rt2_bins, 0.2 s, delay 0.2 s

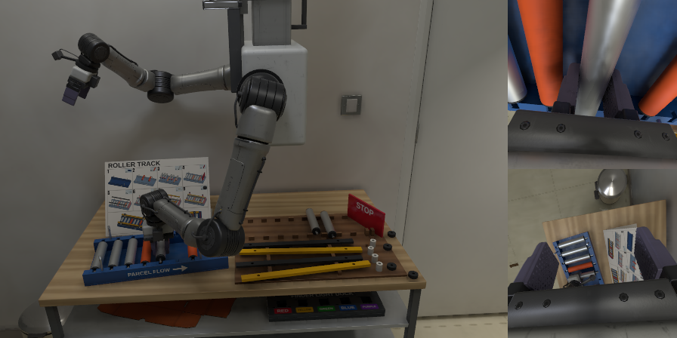R 635 -90 540, 50 0 -87, 0 -100 0, 94. L 381 79 53, -1 0 -100, -99 -13 0, 30. Base. Camera 95 1270 810, -2 -93 -37, -100 4 -3

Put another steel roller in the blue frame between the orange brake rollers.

0 128 128 128 128 128 128 0 128 128 125 128 128 128 189 128 128 128
